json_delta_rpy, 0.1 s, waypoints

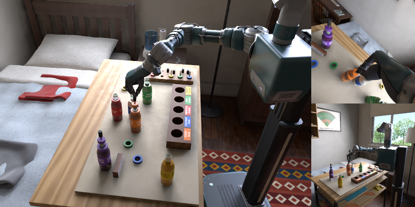R 591 -88 232, 2 1 -100, 99 -10 2, 0, tips 14 43 124, 23 48 125, 6 50 122, -10 41 58, -21 40 52. Base. Camera 630 845 934, -11 -77 -63, -99 13 2

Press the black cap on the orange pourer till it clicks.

{"arm": {"position": {"x": 0.8, "y": -1.4, "z": -4.5}, "rotation": {"roll": -0.5, "pitch": 1.5, "yaw": -0.5}, "thumb": {"thumb_x": 4.0, "thumb_y": 24.0, "thumb_z": -11.0}, "index": {"index_x": -3.0, "index_y": -9.0, "index_z": -5.0}, "middle": {"middle_x": -1.0, "middle_y": -9.0, "middle_z": -3.0}, "ring": {"ring_x": -0.1, "ring_y": 0.3, "ring_z": -0.3}, "little": {"little_x": 0.2, "little_y": 0.1, "little_z": -0.3}}, "base": {"forward": -0.1, "left": -0.3, "turn_left": 0.0}}
